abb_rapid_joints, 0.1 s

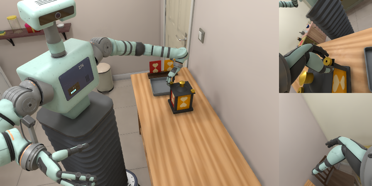R joints 3 77 25 127 -132 56 -86, 447 -340 581, 61 74 -27, 77 -63 1, 81, tips 13 -10 103, 18 89 104, 3 90 105. L joints 12 64 -6 59 143 -128 -75, 307 545 178, 0 0 -100, 17 99 0, 34, tips 13 -16 105, 20 -63 106, 6 -63 105. Torso joints 427. Base. Camera 709 -502 1008, -41 65 -63, 87 49 -6
T_ROB_R: MoveAbsJ [2.8,76.8,24.8,126.7,-131.5,55.5,-86.0], vmax, fine, tool0;
T_ROB_R: g_MoveTo 80.6;
T_ROB_R: Set_thumb [12.6,-10.3,103.3];
T_ROB_R: Set_index [17.8,89.0,104.3];
T_ROB_R: Set_middle [3.4,89.6,105.3];
T_ROB_L: MoveAbsJ [11.7,64.5,-6.3,59.1,142.6,-127.5,-75.0], vmax, fine, tool0;
T_ROB_L: g_MoveTo 34.3;
T_ROB_L: Set_thumb [12.9,-15.9,104.8];
T_ROB_L: Set_index [20.5,-62.9,105.5];
T_ROB_L: Set_middle [5.7,-62.7,105.5];
Set_torso [426.6];
Set_base [0.0,0.0,0.0];

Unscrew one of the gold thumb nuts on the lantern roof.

T_ROB_R: MoveAbsJ [2.8,76.8,24.7,126.7,-131.5,55.5,-86.0], vmax, fine, tool0;
T_ROB_L: MoveAbsJ [11.8,64.4,-6.3,59.0,142.4,-127.4,-74.9], vmax, fine, tool0;
T_ROB_L: g_MoveTo 32.1;
T_ROB_L: Set_thumb [12.9,-18.4,104.8];
T_ROB_L: Set_index [20.4,-60.4,105.5];
T_ROB_L: Set_middle [5.7,-60.7,105.5];
Set_base [0.1,-0.1,0.0];
